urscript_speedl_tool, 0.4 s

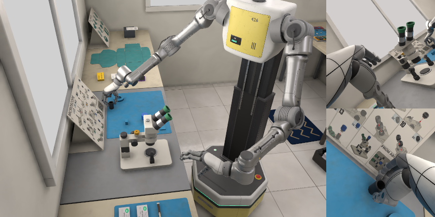R -338 1098 1557, 0 100 0, -96 0 -27, 30, tips 14 25 134, 25 72 135, 7 72 135, -11 43 71. L 138 963 893, -69 67 27, 62 74 -25, 104, tips 9 10 133, 25 -112 135, 6 -113 135, -11 -113 131. Base. Camera 1891, 0 59 81, 100 -1 0

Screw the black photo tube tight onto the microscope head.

speedl(in_tool([-0.001, 0.000, 0.001, 0.00, 0.00, 0.00]), a=5) # right
rq_move(226) # right
set_thumb([0.000, 0.011, -0.002]) # right
set_index([0.000, -0.007, 0.000]) # right
set_middle([0.000, -0.007, 0.000]) # right
set_ring([0.000, 0.000, 0.000]) # right
speedl(in_tool([0.000, 0.000, 0.000, 0.00, 0.00, 0.00]), a=5) # left
rq_move(0) # left
set_thumb([0.000, 0.000, 0.000]) # left
set_index([0.000, 0.000, 0.000]) # left
set_middle([0.000, 0.000, 0.000]) # left
set_ring([0.000, 0.000, 0.000]) # left
set_base([0.000, 0.000, 0.000])
